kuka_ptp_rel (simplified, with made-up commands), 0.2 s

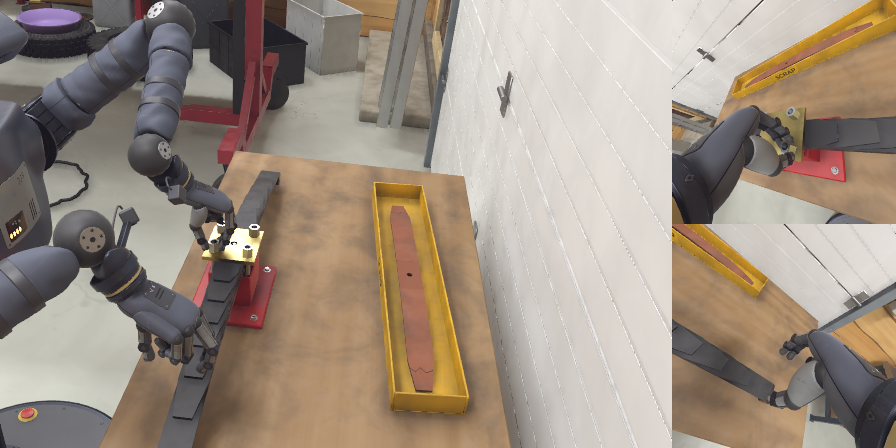R joints 96 70 -73 121 -105 85 -129, 493 -287 200, 0 0 -100, 100 0 0, 61, tips 15 9 125, 24 85 126, 6 85 126, -10 40 66, -22 39 60. L joints 132 18 -119 121 88 -81 127, 453 76 148, 0 0 -100, -85 -52 0, 11, tips 14 -33 124, 24 -60 126, 6 -59 125, -10 -40 60, -21 -40 55. Torso joints 595. Base. Camera 731 -982 892, -4 85 -53, 99 10 8

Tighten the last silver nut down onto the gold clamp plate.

R: PTP_REL {A1 0.08, A2 0.11, A3 0.08, A4 0.12, A5 0.10, A6 0.07, A7 0.00}
L: PTP_REL {A1 -0.47, A2 9.02, A3 -0.09, A4 5.41, A5 -9.26, A6 10.68, A7 -20.18}
L: GRIP(0.0)
L: SET_ring({ring_x 0.0, ring_y -0.9, ring_z -1.7})
L: SET_little({little_x -0.3, little_y -1.0, little_z -1.3})
